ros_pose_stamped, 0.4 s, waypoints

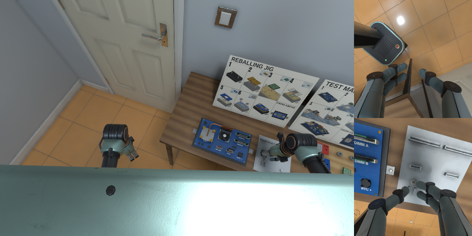R 306 -445 59, 0 0 -100, -7 -100 0, 14, tips 0 -16 145, 12 15 146, -12 15 146. L 306 230 82, -3 3 -100, 77 64 -1, 24, tips 0 21 145, 12 -20 147, -12 -20 146. Base. Camera 113 0 872, 44 1 -90, 3 -100 0
right_pose: {position: {x: 0.3063, y: -0.4448, z: 0.0591}, orientation: {x: 0.999, y: -0.034, z: 0.002, w: 0.002}}
right_gripper: {position: 0.0138}
right_thumb: {thumb_x: 0.0000, thumb_y: -0.0159, thumb_z: 0.1455}
right_index: {index_x: 0.0115, index_y: 0.0150, index_z: 0.1464}
right_middle: {middle_x: -0.0115, middle_y: 0.0150, middle_z: 0.1463}
left_pose: {position: {x: 0.3065, y: 0.2304, z: 0.0820}, orientation: {x: -0.422, y: -0.906, z: -0.005, w: 0.021}}
left_gripper: {position: 0.0238}
left_thumb: {thumb_x: 0.0000, thumb_y: 0.0209, thumb_z: 0.1452}
left_index: {index_x: 0.0115, index_y: -0.0198, index_z: 0.1466}
left_middle: {middle_x: -0.0115, middle_y: -0.0203, middle_z: 0.1465}
base: {forward: 0.0000, left: 0.0000, turn_left: 0.000}

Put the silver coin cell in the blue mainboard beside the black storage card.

right_pose: {position: {x: 0.3072, y: -0.4453, z: 0.0191}, orientation: {x: 0.999, y: -0.034, z: -0.002, w: 0.001}}
right_gripper: {position: 0.0137}
right_thumb: {thumb_x: 0.0000, thumb_y: -0.0167, thumb_z: 0.1455}
right_index: {index_x: 0.0115, index_y: 0.0148, index_z: 0.1464}
right_middle: {middle_x: -0.0115, middle_y: 0.0149, middle_z: 0.1464}
left_pose: {position: {x: 0.3066, y: 0.2306, z: 0.0819}, orientation: {x: -0.422, y: -0.906, z: -0.005, w: 0.021}}
left_gripper: {position: 0.0232}
left_thumb: {thumb_x: 0.0000, thumb_y: 0.0210, thumb_z: 0.1452}
left_index: {index_x: 0.0115, index_y: -0.0200, index_z: 0.1468}
left_middle: {middle_x: -0.0115, middle_y: -0.0199, middle_z: 0.1466}
